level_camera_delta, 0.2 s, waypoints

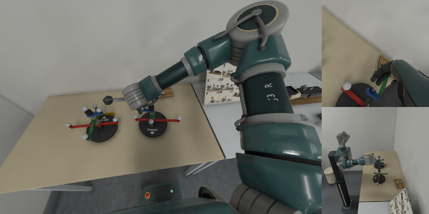R -104 451 343, 0 100 1, -11 -1 99, 37, tips 15 21 124, 24 73 125, 7 73 125, -9 40 65, -21 39 59. Base. Head -8 52. Camera 631, 0 79 61, 100 0 0

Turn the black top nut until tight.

R507467500500487500501t500500500i500500500m500500500r500500500l500501499 B500500500 E500500
